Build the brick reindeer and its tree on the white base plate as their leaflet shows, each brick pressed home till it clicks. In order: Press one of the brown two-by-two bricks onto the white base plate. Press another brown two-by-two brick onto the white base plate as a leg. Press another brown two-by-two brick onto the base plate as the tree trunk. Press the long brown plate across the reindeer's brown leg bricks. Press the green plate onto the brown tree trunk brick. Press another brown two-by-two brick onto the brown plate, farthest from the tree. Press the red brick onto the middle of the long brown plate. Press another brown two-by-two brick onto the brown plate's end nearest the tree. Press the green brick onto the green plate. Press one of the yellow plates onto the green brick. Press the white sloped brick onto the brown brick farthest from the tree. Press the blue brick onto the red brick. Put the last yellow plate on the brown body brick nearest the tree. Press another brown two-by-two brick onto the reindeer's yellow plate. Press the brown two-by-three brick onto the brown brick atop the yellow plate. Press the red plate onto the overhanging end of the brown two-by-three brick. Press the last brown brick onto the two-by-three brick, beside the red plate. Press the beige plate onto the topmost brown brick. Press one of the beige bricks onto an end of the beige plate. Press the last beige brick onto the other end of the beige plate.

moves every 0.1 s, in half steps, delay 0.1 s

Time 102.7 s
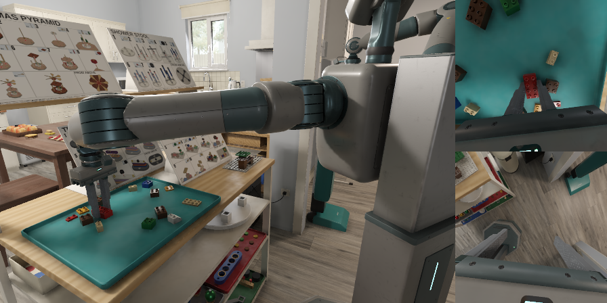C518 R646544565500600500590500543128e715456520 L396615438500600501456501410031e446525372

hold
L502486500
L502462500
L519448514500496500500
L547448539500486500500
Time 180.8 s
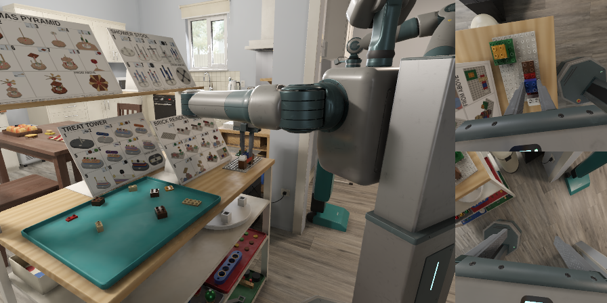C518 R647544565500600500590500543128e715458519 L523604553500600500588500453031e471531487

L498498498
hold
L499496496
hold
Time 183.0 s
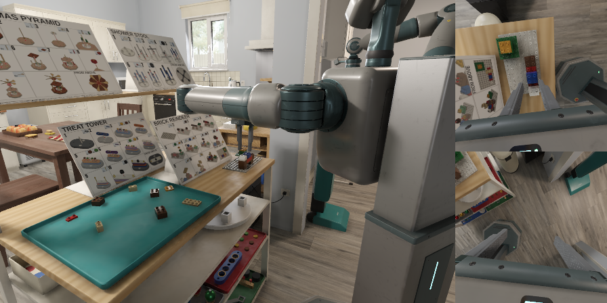C518 R647545566500600500590500543128e716458519 L519594550499600500590501457042e467525483

L388508404500464500500
L387512401498462500500
L387512401498462500500
L387512401498462500500
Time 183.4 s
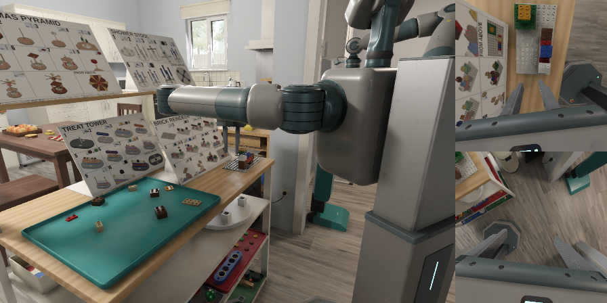C518 R646544565500600500590500543128e716458519 L500595534500600501597500477042e451525460

L387512401500462500500
L387512401500462500500e454506375
L387512401500462500500e462500377
L387512401498462500500
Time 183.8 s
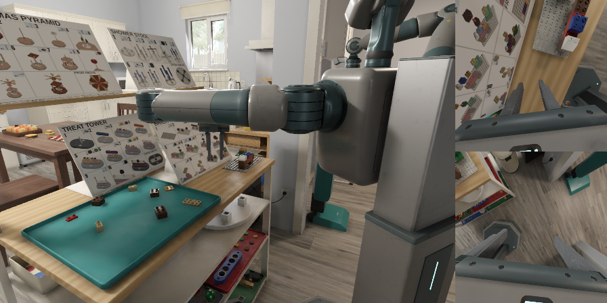C518 R646544565500600500590500543128e716458519 L484597520500600501600500495042e444527444

L387512401498462500500
L387512401498462500500
L387512401500462502500
L390512404500462502500
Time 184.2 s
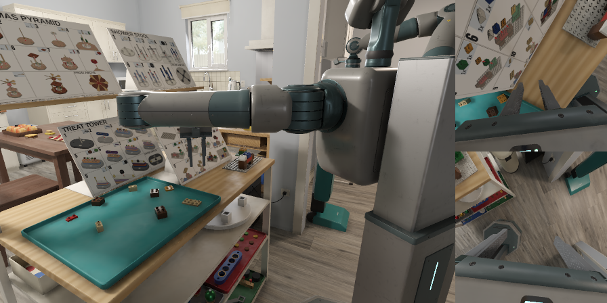C518 R646544565500600500590500543128e715458519 L464599503501600500598499519042e439527418

L394512407500464502500
L405514420500468500500
L422522434500476500500
L447532453500484500500
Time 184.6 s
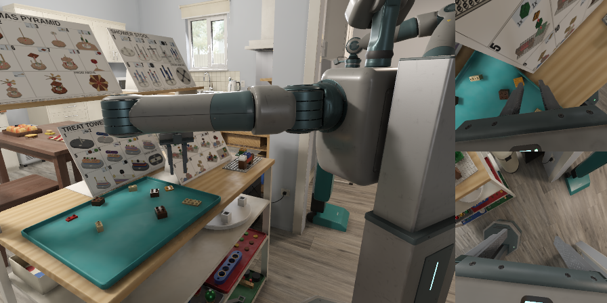C518 R646544565500600500590500543128e715458519 L449601490500600500593500536042e439528405

L470536471e501504484
L488532487500496502500
L497520495
hold
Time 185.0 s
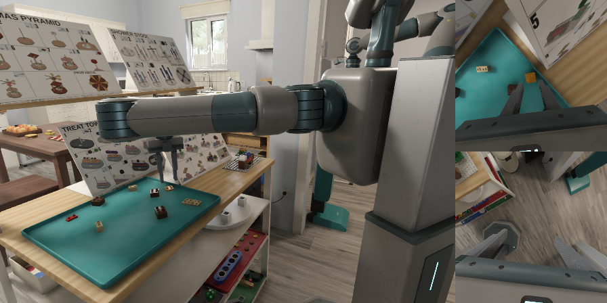C518 R646544565500600500590500543128e715458519 L442606484501600500591499543042e439529399

hold
hold
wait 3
L504498501
hold
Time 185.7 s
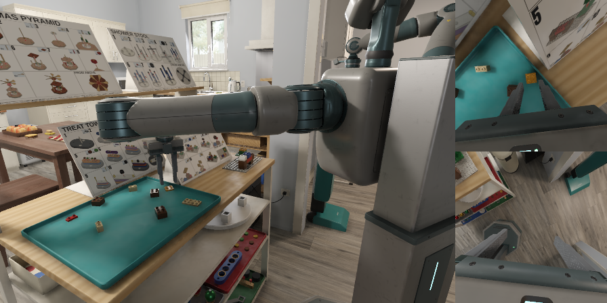C518 R646544565500600500590500543128e715458519 L441608484500600500590500543042e439529399

hold
hold
hold
L502510498500500500495
L502522498
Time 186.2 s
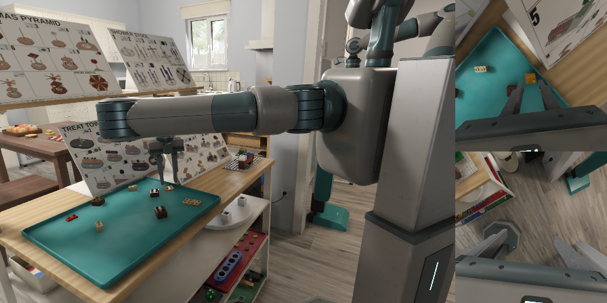C518 R646544565500600500590500543128e715458519 L442608484500600500590500543042e439529400

L500532498
L500534498
L500530500
L502524498
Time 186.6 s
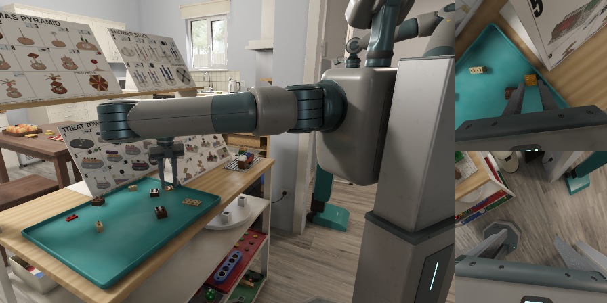C518 R646544565500600500590500543128e715458519 L442613484500600500590500543037e439530400

L502514498
hold
hold
hold
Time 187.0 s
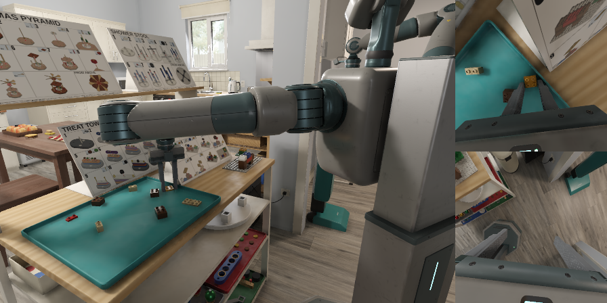C518 R646544565500600500590500543128e715458519 L442616484500600500590500543037e439531401

L502498500500500500497
hold
L500498498500500500497
L500498498
L500498498500500500497
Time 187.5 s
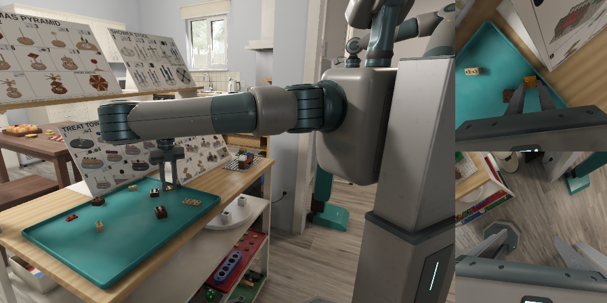C518 R646544565500600500590500543128e715458519 L442616484500600500590500543031e439531401

hold
L502494498
L502476498
L502450498
L504418501
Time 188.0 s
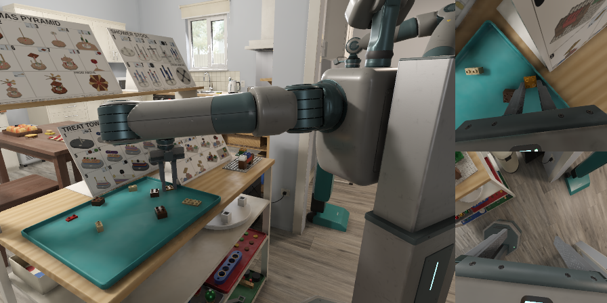C518 R646544565500600500590500543128e715458519 L442615484500600500590500543032e439531401

L513400505500502500500
L542408524500508500500e496472528
L574430543498516500500
L601458561498524500500
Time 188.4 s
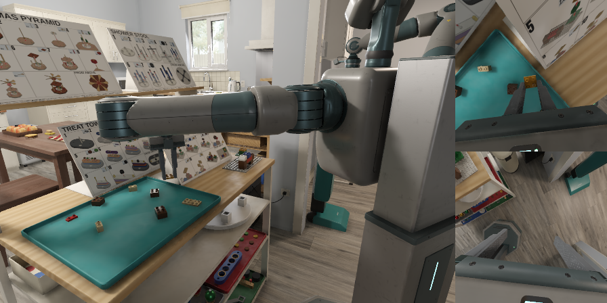C518 R646544565500600500590500543128e715458519 L444602485500600501591500542032e439528400

L616478570498530500500
L621490574500532500500
L623494574500534500500
L623494576502534500500e513496620
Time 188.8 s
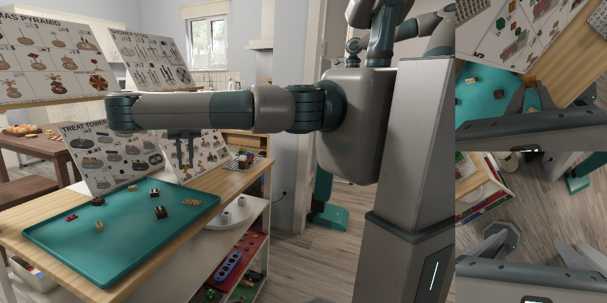C518 R646544566500600500590500543128e715458519 L460596496500600499596500528032e439526414

L622494578500534498500
L619494582500534498500
L614496585500534498500
L611496590502534500500
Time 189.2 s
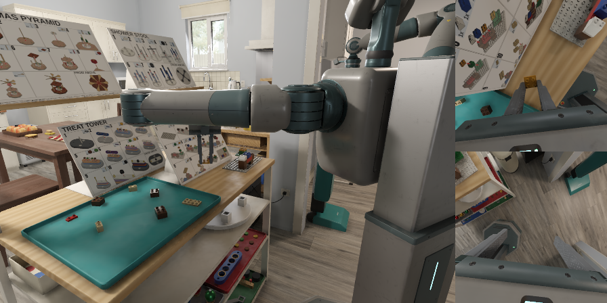C518 R646544565500600500590500543128e715458519 L479596509500600499600500510032e441526433

L606496593502534500500e548498634
L604494597502534500500e555496631
L598494602500532498500e564496629
L596494605500532498500e569500624
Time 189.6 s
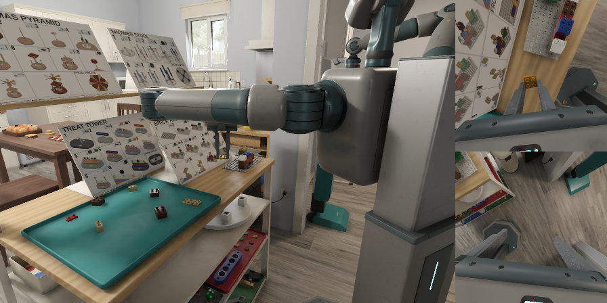C518 R646544566500600500590500543128e715458519 L499595526500600499599500488032e451525460

L593496608502532498500e576500621
L591496608502534500500
L589496608502534500500
L586496603502532500500
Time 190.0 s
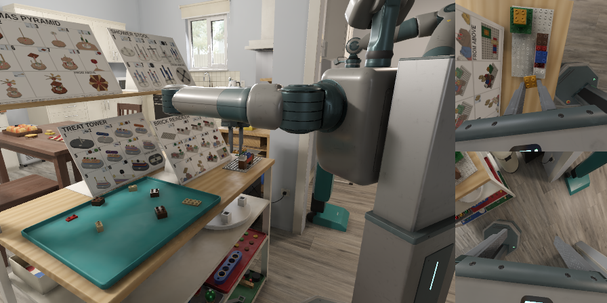C518 R646544566500600500590500543128e715458519 L513595544500600499595500470032e464525479

L579498595502530500500
L563512577504522501500
L545528555504514501500
L524540530
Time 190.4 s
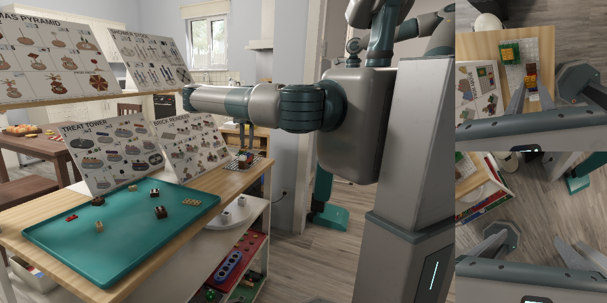C518 R646545566500600500590500543128e715458519 L525595557500600499590500457032e474526490

L510540512502504498500
L502528502
hold
hold
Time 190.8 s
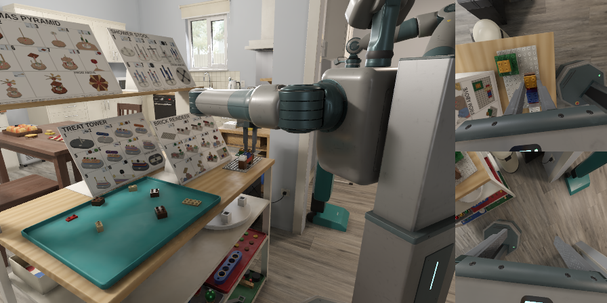C518 R646544566500600500590500543128e715458519 L528601561500600500589500454032e478530493

hold
hold
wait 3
L497498495
hold
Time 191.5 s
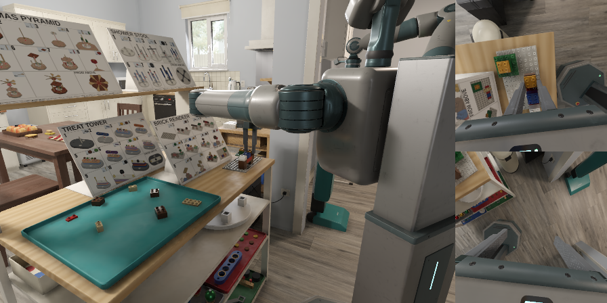C518 R646544566500600500590500543128e716458519 L528602562500600500589500454032e478530493

hold
hold
hold
L498500498500498500490
L498502498
